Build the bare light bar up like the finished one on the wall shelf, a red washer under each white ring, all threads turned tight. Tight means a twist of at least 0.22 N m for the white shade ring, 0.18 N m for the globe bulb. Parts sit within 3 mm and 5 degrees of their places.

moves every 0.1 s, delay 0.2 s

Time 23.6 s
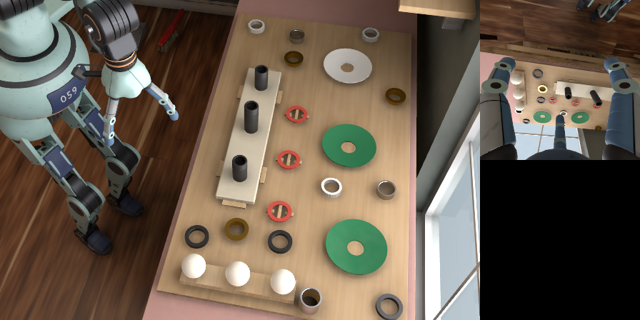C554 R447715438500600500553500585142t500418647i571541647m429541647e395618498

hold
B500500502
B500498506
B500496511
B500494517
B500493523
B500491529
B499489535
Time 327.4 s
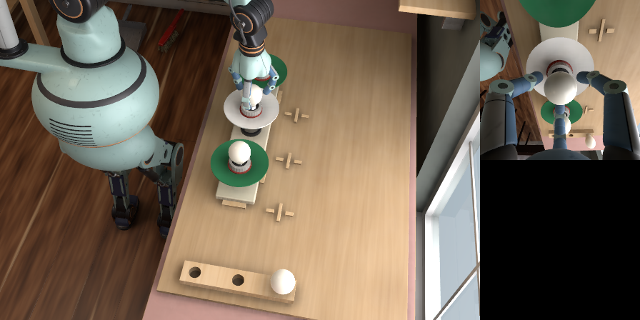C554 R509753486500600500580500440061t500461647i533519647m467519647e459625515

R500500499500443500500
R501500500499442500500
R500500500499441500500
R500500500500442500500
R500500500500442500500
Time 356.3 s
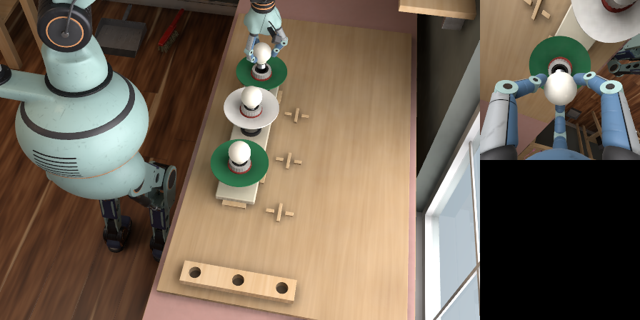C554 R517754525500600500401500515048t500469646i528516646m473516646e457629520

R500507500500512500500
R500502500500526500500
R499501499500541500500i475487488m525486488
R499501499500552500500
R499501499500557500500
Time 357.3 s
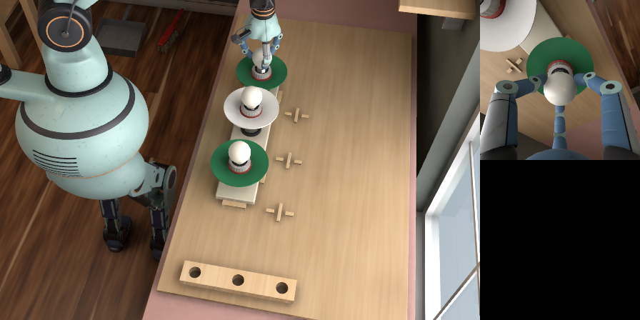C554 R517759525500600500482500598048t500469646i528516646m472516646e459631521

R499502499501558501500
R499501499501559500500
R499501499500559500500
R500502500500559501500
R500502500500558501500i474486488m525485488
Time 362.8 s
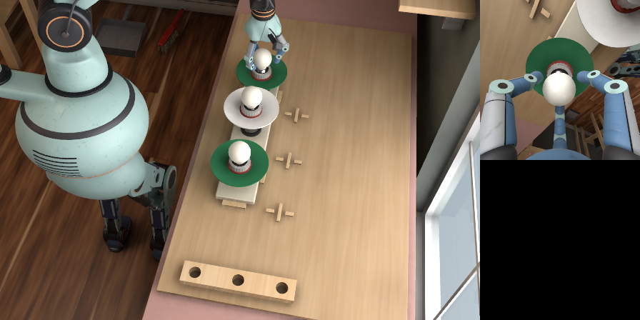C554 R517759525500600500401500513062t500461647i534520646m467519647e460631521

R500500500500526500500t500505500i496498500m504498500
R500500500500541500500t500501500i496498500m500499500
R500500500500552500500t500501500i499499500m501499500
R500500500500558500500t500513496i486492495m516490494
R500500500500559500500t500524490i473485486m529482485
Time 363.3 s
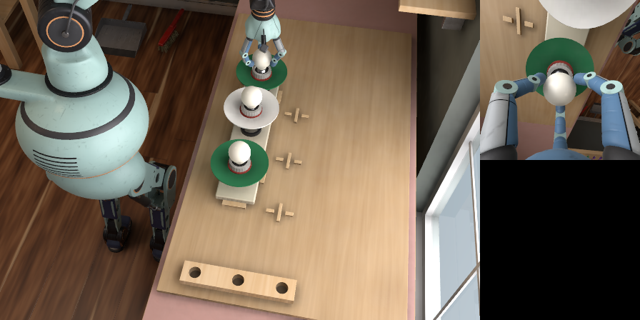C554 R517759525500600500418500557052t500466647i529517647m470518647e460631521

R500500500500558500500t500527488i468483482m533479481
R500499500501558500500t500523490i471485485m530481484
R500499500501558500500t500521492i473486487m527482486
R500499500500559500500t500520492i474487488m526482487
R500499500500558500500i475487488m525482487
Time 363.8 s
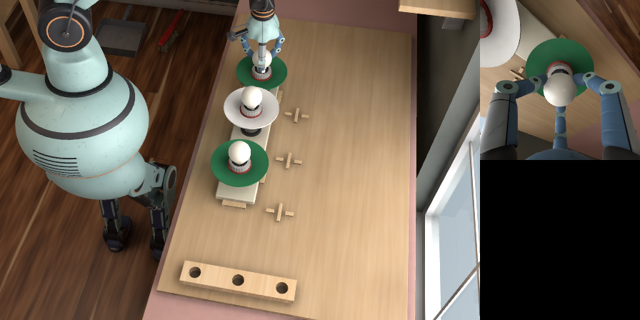C554 R517760525500600500514500599047t500469646i527515646m472518646e460631521

R500499499501558500500t500519493m525483488
R500499499501559500500i475488489m524483488
R500499499500559500500
R500499499500559500500
R500499498501558500500
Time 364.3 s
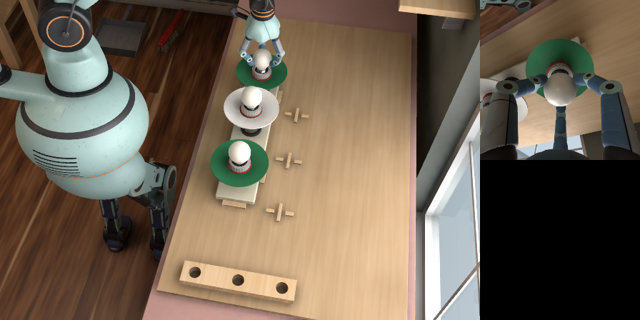C554 R517760525500600500594500533048t500469646i528515646m472518646e460631521

R500499498501559500500t500518493i475489489m523482488
R500500498500559500500
R500500498500558500500i475490489m522483489
R499499498500558500500
R499500498500559500500
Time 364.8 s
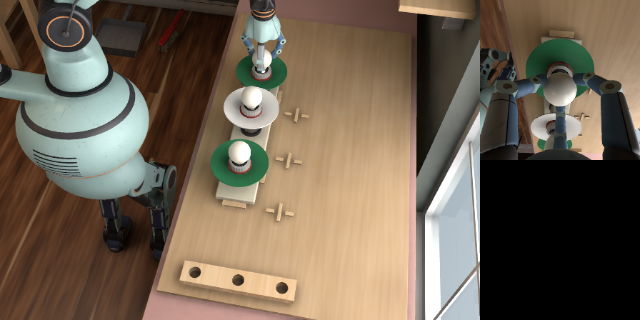C554 R517760525500600500573500431048t500468646i528515646m472517646e460631521

R499500498501558500500
R498499499501558500500t500520492i474490488m524483488
R498500499500559500500
R498500499500558501500
R498499499500558501500
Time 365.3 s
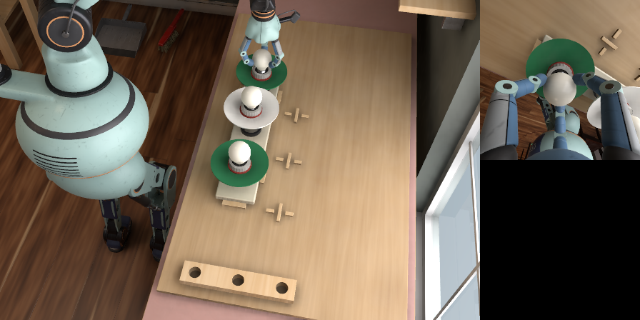C554 R517760525500600500472500404048t500468646i527515646m472517646e460631521

R498500499500559500500
R498500500500555500500t500516494i480492492m520487491
R499499500500535500500t500505498i493497498m507495498
Rt500499500i501500500m499501500
R499499500500491500500t500497500i503501500m498502500
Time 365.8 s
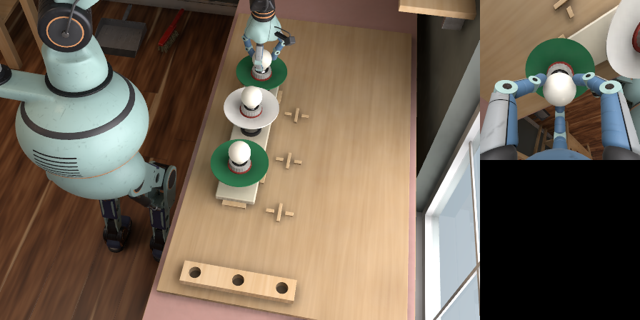C554 R517760525500600500403500475048t500468646i527515646m471516646e460631521

R499500500500474500500t500496500i504503500m496502500
R499500500500458500500t500497500i503502500m497502500
R500500500499448500500t500498500m498501500
R500500500499443500500i502501500
R500500500500442500500t500499500i502501500
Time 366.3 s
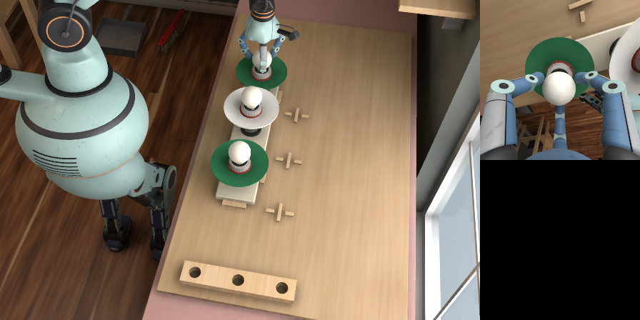C554 R517760525500600500422500437058t500463646i531518646m467519646e460631521

R500500500500441500500t500499500
R500500500500442500500
R500500500500442500500m499501500
R500500500500441500500i501501500
R500500500500441500500
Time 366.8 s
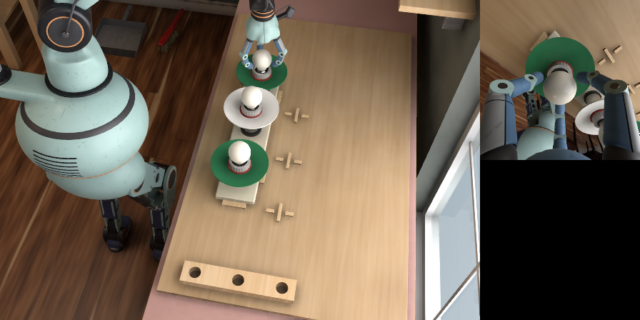C554 R517760525500600500519500402060t500462646i533519646m467519646e460631521

R500500500500442500500
R500500500500442500500
R500500500499441500500
R500500500499442500500
R500500500500442500500
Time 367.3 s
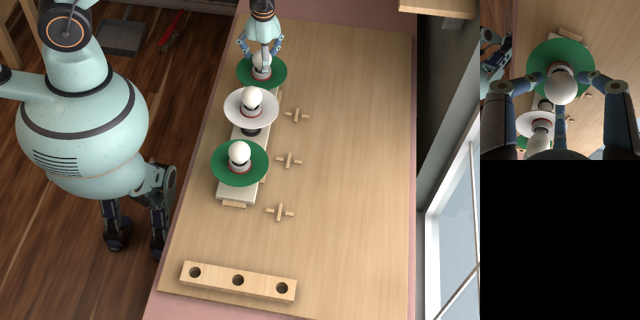C554 R517760525500600500593500462061t500462646i534519646m466520646e460631521

R500500500500441500500
R500500500500441500500
R500500500500442500500
R500500500500442500500
R500500500500442500500
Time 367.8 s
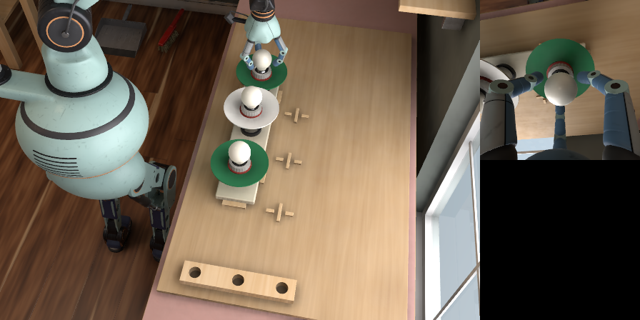C554 R517760525500600500568500574061t500462646i534519646m466520646e460631521

R500500500499442499500
R500500500499442499500
R500500500500442500500
R500500500500441500500
R500500500499441500500
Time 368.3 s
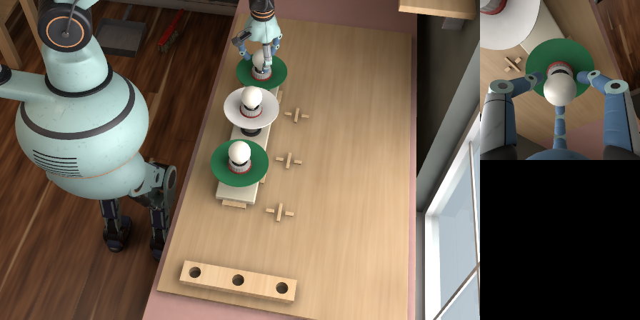C554 R517760525500600500466500594061t500462646i534519646m466520646e460631521

R500500500499441500500
R500500500500446500500
R500500500500467500500
R500500500500488500500
hold
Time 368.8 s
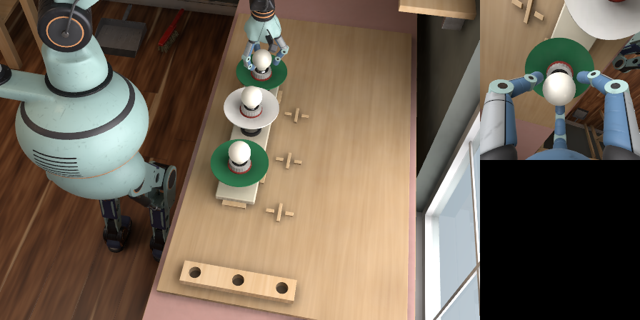C554 R517760525500600500402500519061t500462646i534519646m466520646e460631521

hold
R500500500500502500500t500504500i497498500m504498500
R500500500500504500500
R500500500500514500500t500504500m504498500
R500500500500527500500t500504500i497498500m504497500
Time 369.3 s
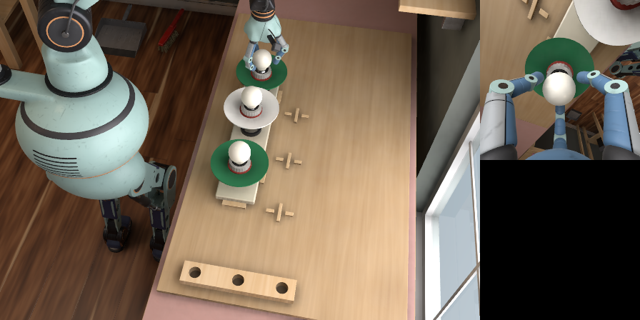C554 R517760525500600500401500516058t500463646i533519646m468519646e460631521

R500501500500541500500t500499500i497498500m504497500
R500501500500552500500i497498501m499500500
R500500500500557500500i497498501
R500500499500558500500t500506499i494497499m508495498
R500500500501558500500t500520494i478488490m525485490
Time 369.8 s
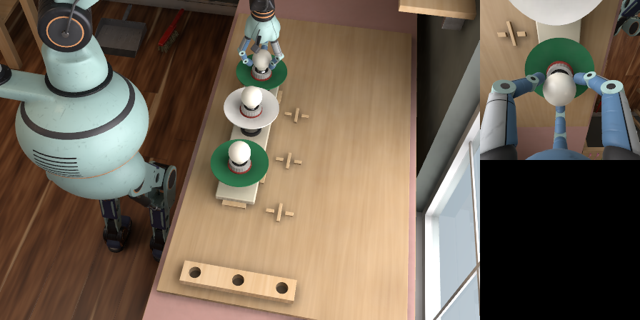C554 R517760525500600500434500575053t500464646i529516647m470518647e460631521

R500500500501558500500t500530487i465481478m537478478
R500500499500559500500t500529486i464481477m537477476
R500500500500559500500t500525489i467483481m533478480
R500500500501558500500t500522491i469485484m531479483
R500499499501557500500t500521492i470486485m529479484
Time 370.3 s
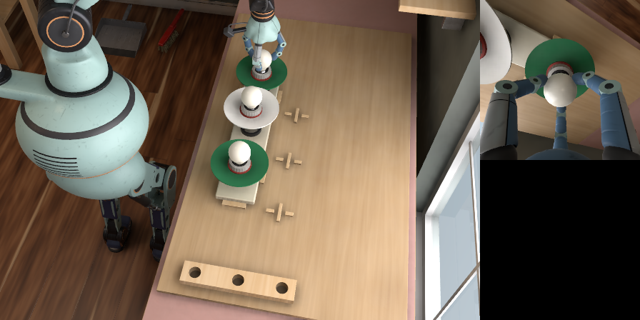C554 R517761525500600500537500593047t500470645i528514646m473519646e460631521

R500500499500559501500i471487485m528480484
R500500499500558501500t500520492i471487486m527480485
R500500499501557500500t500519492i472488486
R500500499501558499500
R500500498500559500500m526481486
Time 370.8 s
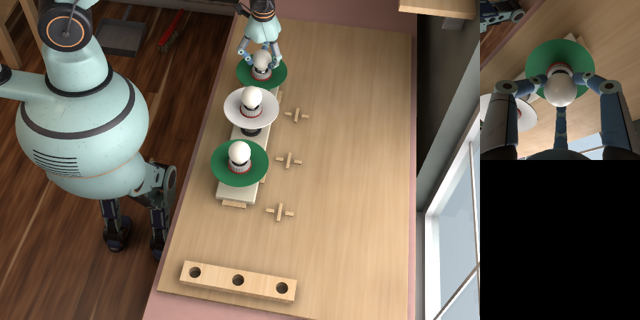C554 R517761525500600500599500511047t500469645i528514646m473518646e461632521

R500500498500558501500
R499500498501558500500i471489486
R499500498500558500500
R499500498500558500500
R499500499500559500500t500521492i470489486m527481486
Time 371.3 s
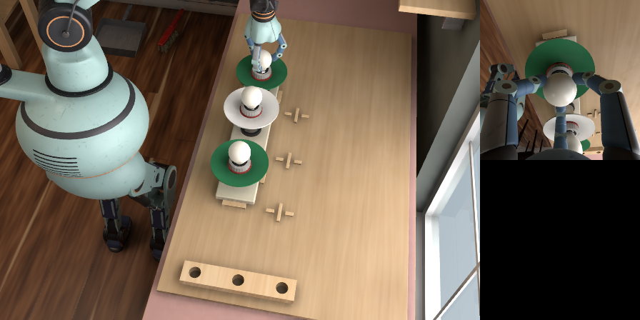C554 R517761525500600500556500417047t500468645i528514646m473518646e461632521

R498500499500558500500
R498500499500558500500t500522491i470489485m528481485
R498500499501557500500
R498500499501557500500
R498500499500559500500
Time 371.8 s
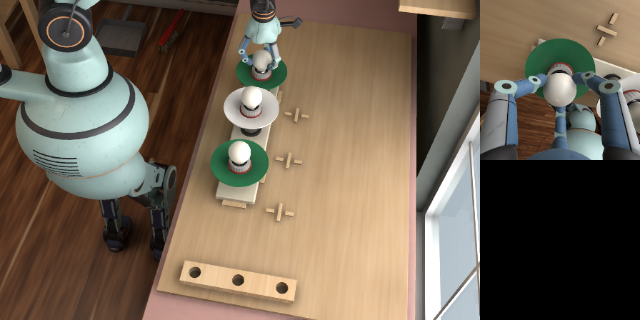C554 R517761525500600500452500412047t500468645i528514646m473517646e461632521

R499500500500556500500t500517494i477491490m522485490
R499500500500535500500t500506499i492497498m508495498
R499500500500512500500t500499500i501500500m499500500
R499500500500490500500t500497500i503501500m498502500
R499500500500475500500t500496500i504502500m497502500
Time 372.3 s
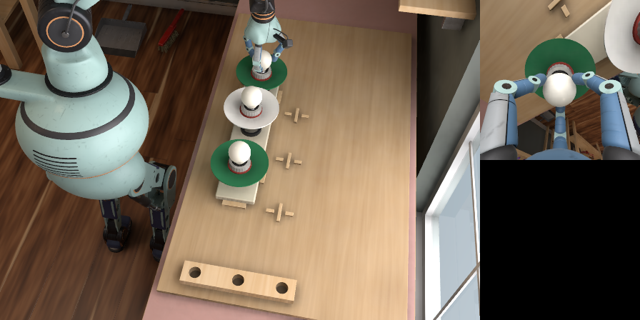C554 R517761525501600500402501479049t500467646i528514646m471517646e461632521

R500500500499461500500
R500500500499452500500
R500500500500448500500i502502500m498501500
R500500500500446500500t500499500i502503500
R500500500500446500500
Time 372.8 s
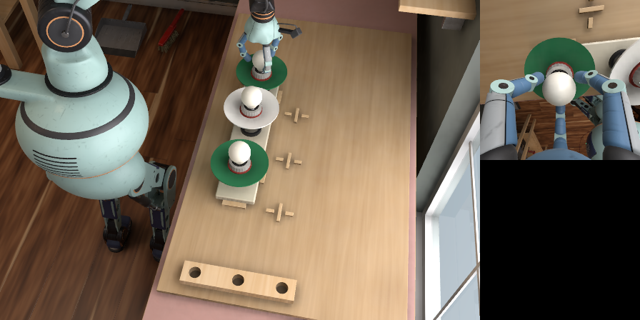C554 R517761525500600500434500425057t500463646i532516646m468519646e461632521

R500500500500446500500t500498500m499500500
R500500500499446500500i500501500
R500500500499447500500
R500500500500447500500
R500500500500446500500
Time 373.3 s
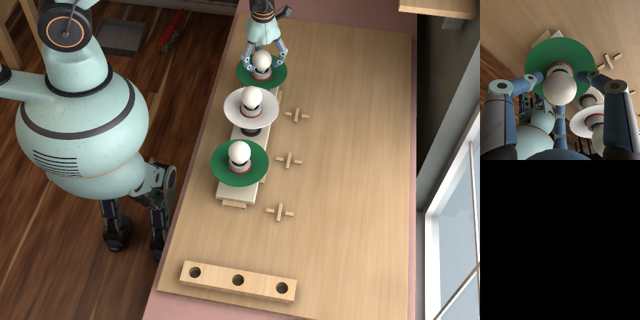C554 R517761525500600500529500404061t500461646i534519646m467520646e461632521

R500500500500446500500
R500500500500446500500
R500500500500446500500
R500500500500446500500
R500500500500446500500
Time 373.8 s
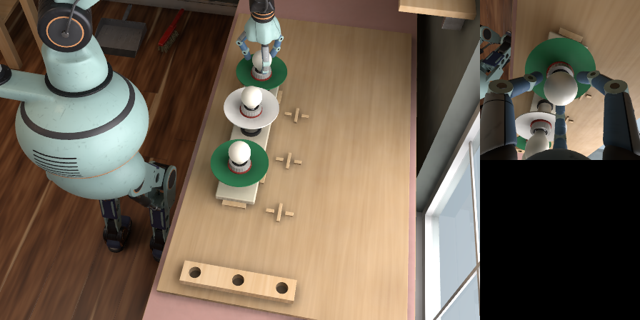C554 R517761525500600500596500473061t500461646i533519646m467520646e461632521

R500500500499451500500
R500500500499469500500
hold
hold
hold
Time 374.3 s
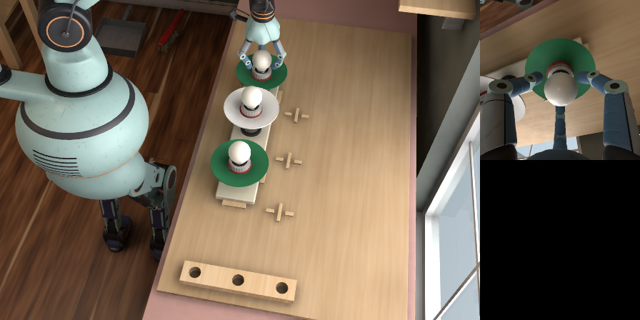C554 R517761525500600500587500549061t500461646i533519646m467520646e461632521

R500500500500501500500t500509500i496498500m504497500
R500500500500504500500
R500500500500514500500t500504500
R500500500501526500500i496498500m504498500
R500500500501540500500i500501500m504498500
R500500500500551500500t500505499i493497498m507496498
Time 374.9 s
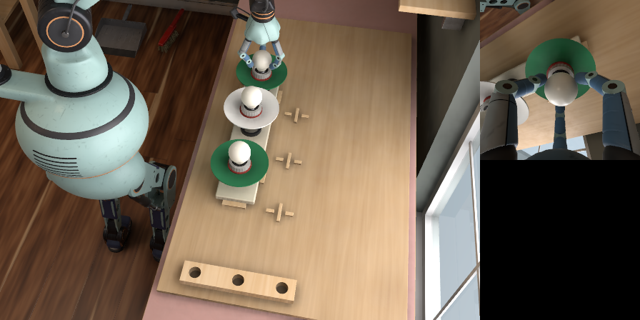C554 R517761525500600500591500540052t500468646i531517646m470517646e461632521

R500500500500556500500t500519494i477488491m521487491
R500500500500554500500t500530487i464480480m534479479
R500500500500541500500t500531485i462479477m536478476
R500499500500527500500t500529486i465480479m533480479
R500499499500521500500t500526488i468482482m531481482
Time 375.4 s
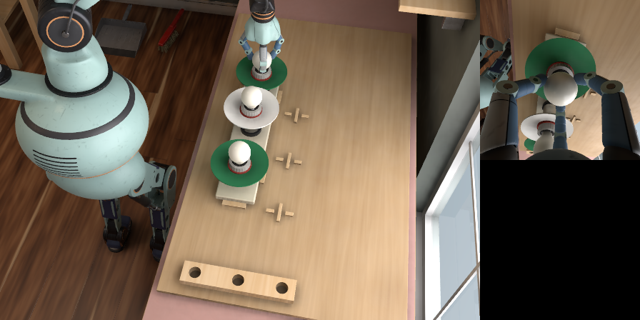C554 R517761525500600500588500453047t500469646i529516646m474516646e461632521

R500499499500521500500t500525489i469482483m529482483
R500499499500520500500t500524490i470483484m528482484
R500499499500520500500i470484485
R500499499500520500500m527483485
R500499499500520500500t500523490i471484485
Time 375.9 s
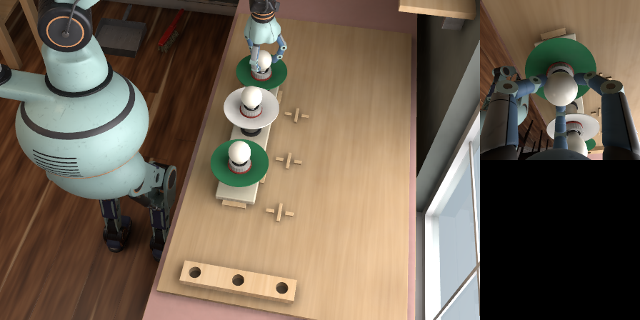C554 R517761525500600500556500417047t500469646i529516646m474516646e461632521

R500499499500520500500
R500499499500519500500
R500499499500520500500
R500499499500520500500
R500499499500520500500
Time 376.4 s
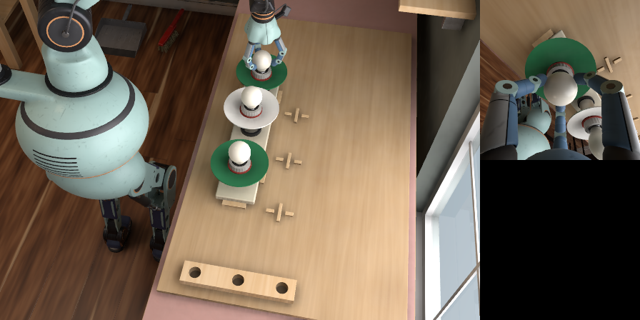C554 R517761525500600500522500402047t500469646i529516646m474516646e461632521

R500499499500520500500
R500499499500520500500
R500499499500520500500
R500499499500520500500t500525490i470485485
R500499499500520500500
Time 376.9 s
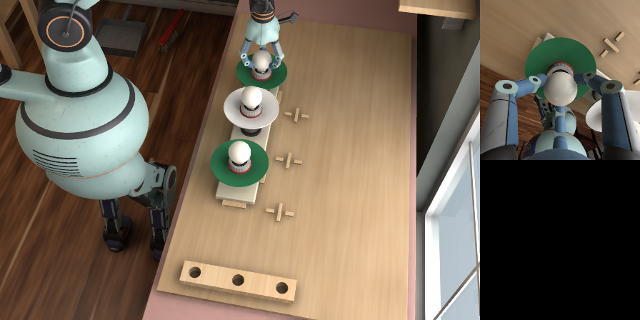C554 R517761525500600500484500401047t500468646i529516646m474516646e461632521

R500499499500520500500
R500499498500520500500
R500499498500520500500
R500499499500520500500
R500499499500520500500t500524490i472484486
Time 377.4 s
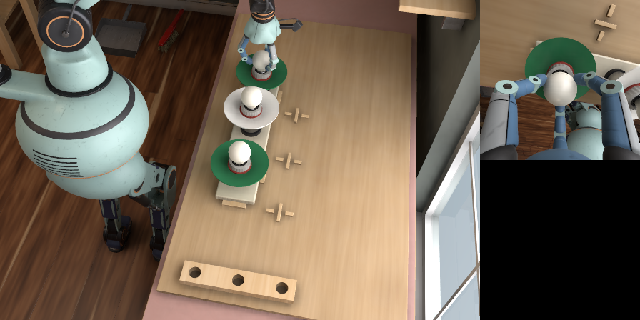C554 R517761525500600500449500414047t500468646i528516646m473515646e461632521

R500499498500520500500
R500499498500519500500
R500499498500520500500
R500499498500520500500
R500499498500520500500
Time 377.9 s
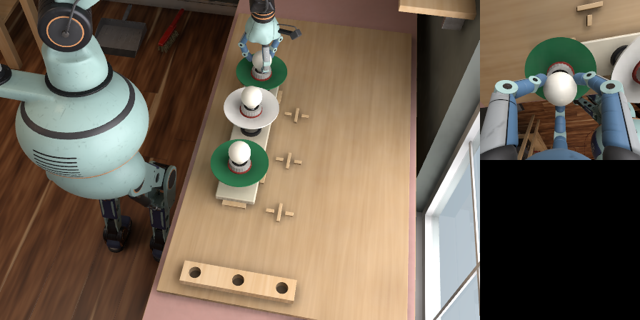C554 R517762525500600500421500439047t500468646i528515646m473516646e461632521

R500499498500521500500
R500499498500519500500
R500499498500512500500i471487486m526482486
hold
R500500499500500500500
